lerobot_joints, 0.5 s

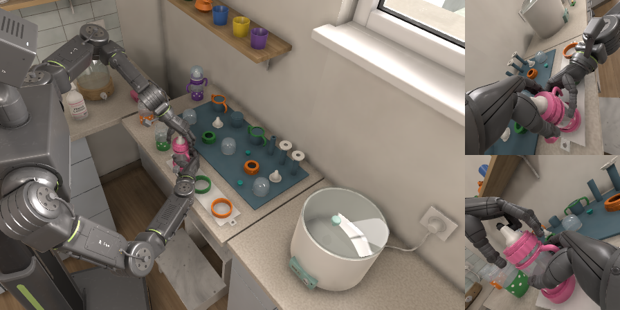R joints 30 8 -60 73 119 -20 -6, 458 189 72, -33 93 -14, 94 33 0, 52, tips 12 8 104, 18 72 105, 3 73 105, -10 72 102, -23 69 92. L joints 92 65 -113 126 51 -45 48, 454 194 121, -3 1 -100, -88 47 3, 67, tips 12 1 105, 20 -79 105, 5 -79 106, -8 -34 55, -18 -33 50. Torso joints 822. Base. Camera 315 -732 1028, 24 65 -72, 95 -30 5
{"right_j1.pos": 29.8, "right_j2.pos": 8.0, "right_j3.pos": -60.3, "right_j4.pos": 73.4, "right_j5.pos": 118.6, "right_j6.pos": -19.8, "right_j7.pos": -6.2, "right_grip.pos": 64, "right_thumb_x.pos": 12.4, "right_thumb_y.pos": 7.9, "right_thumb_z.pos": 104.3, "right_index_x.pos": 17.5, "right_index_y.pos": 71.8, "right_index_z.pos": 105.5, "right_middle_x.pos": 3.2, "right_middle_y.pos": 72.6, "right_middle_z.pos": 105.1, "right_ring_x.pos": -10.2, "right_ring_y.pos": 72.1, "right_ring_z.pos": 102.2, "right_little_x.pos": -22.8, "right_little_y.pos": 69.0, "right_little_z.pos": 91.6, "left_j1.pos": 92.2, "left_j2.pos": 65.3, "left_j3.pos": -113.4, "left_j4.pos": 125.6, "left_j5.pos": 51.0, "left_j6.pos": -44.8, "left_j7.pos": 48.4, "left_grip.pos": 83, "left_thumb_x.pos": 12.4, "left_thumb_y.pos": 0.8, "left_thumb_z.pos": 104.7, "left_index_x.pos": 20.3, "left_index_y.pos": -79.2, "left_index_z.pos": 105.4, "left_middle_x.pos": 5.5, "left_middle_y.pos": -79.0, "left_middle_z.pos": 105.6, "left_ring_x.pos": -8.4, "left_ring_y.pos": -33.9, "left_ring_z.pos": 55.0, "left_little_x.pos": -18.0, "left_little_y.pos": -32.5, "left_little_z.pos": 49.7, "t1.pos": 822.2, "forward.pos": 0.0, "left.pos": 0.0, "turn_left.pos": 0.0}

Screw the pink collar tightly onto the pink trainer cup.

{"right_j1.pos": 29.7, "right_j2.pos": 8.0, "right_j3.pos": -60.3, "right_j4.pos": 73.4, "right_j5.pos": 118.9, "right_j6.pos": -19.9, "right_j7.pos": -6.5, "right_grip.pos": 46, "right_thumb_x.pos": 14.4, "right_thumb_y.pos": 34.0, "right_thumb_z.pos": 100.3, "right_index_x.pos": 17.7, "right_index_y.pos": 58.4, "right_index_z.pos": 104.3, "right_middle_x.pos": 3.4, "right_middle_y.pos": 65.0, "right_middle_z.pos": 104.1, "right_ring_x.pos": -10.5, "right_ring_y.pos": 68.1, "right_ring_z.pos": 102.4, "right_little_x.pos": -22.8, "right_little_y.pos": 69.2, "right_little_z.pos": 91.6, "left_j1.pos": 97.6, "left_j2.pos": 48.4, "left_j3.pos": -120.2, "left_j4.pos": 128.7, "left_j5.pos": 42.3, "left_j6.pos": -79.2, "left_j7.pos": 114.6, "left_grip.pos": 84, "left_thumb_x.pos": 12.3, "left_thumb_y.pos": 0.7, "left_thumb_z.pos": 104.7, "left_index_x.pos": 20.3, "left_index_y.pos": -79.4, "left_index_z.pos": 105.3, "left_middle_x.pos": 5.5, "left_middle_y.pos": -78.9, "left_middle_z.pos": 105.6, "left_ring_x.pos": -8.4, "left_ring_y.pos": -33.7, "left_ring_z.pos": 55.2, "left_little_x.pos": -17.8, "left_little_y.pos": -32.6, "left_little_z.pos": 49.8, "t1.pos": 822.9, "forward.pos": 0.0, "left.pos": -0.1, "turn_left.pos": 0.0}
